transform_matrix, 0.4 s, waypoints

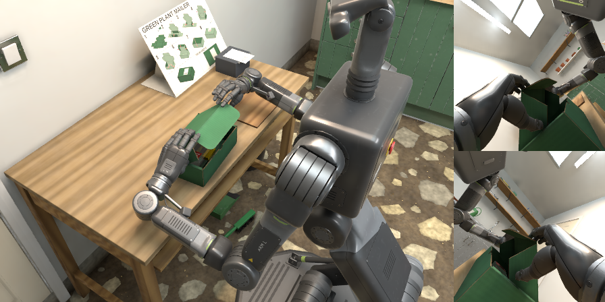R 431 -115 986, 8 92 -39, -20 40 89, 83, tips 15 -2 125, 21 96 126, 4 95 125, -12 97 122, -28 96 107. L 410 98 981, 22 -92 -33, 16 37 -92, 84, tips 15 2 124, 21 -96 125, 4 -97 125, -13 -96 122, -28 -97 106. Base. Camera -131 748 1767, 39 -61 -69, -84 -53 0
right matrix: -0.976 -0.203 0.083 0.431 -0.006 0.403 0.915 -0.115 -0.219 0.892 -0.394 0.986; gripper: 0.083; thumb: 0.015 -0.002 0.125; index: 0.021 0.096 0.126; middle: 0.004 0.095 0.125; ring: -0.012 0.097 0.122; little: -0.028 0.096 0.107
left matrix: -0.962 0.159 0.221 0.410 -0.149 0.371 -0.917 0.098 -0.228 -0.915 -0.333 0.981; gripper: 0.084; thumb: 0.015 0.002 0.124; index: 0.021 -0.096 0.125; middle: 0.004 -0.097 0.125; ring: -0.013 -0.096 0.122; little: -0.028 -0.097 0.106
base: 0.000 0.000 0.000

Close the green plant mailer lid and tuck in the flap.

right matrix: -0.965 -0.226 0.131 0.427 -0.015 0.548 0.837 -0.108 -0.260 0.806 -0.532 0.978; index: 0.020 0.093 0.126; middle: 0.004 0.096 0.125; ring: -0.012 0.096 0.122; little: -0.028 0.097 0.106
left matrix: -0.954 0.218 0.206 0.406 -0.153 0.236 -0.960 0.104 -0.258 -0.947 -0.192 0.965; gripper: 0.082; thumb: 0.015 0.003 0.124; index: 0.021 -0.093 0.126; middle: 0.004 -0.096 0.125; little: -0.027 -0.096 0.107
